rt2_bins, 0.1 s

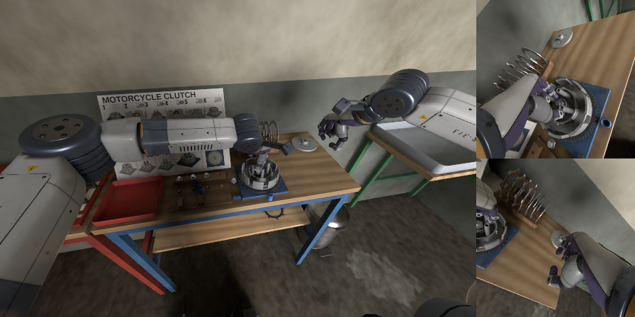R 510 -372 993, 0 0 -100, 100 0 0, 15, tips 17 26 106, 18 68 108, 6 43 74, -9 40 66, -21 39 59. L 534 -167 902, 0 0 -100, -80 60 0, 13, tips 15 -27 125, 15 -67 126, 7 -44 75, -10 -40 66, -22 -40 59. Base. Camera 133 -15 1307, 75 -13 -65, -18 -98 0

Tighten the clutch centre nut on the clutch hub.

0 128 128 128 128 128 128 215 128 128 128 128 128 128 128 128 128 128 128 128 128 128 128 128 128 128 128 128 128 244 128 127 128 128 128 128 127 128 128 128 128 128 128 128 128 128 128 128
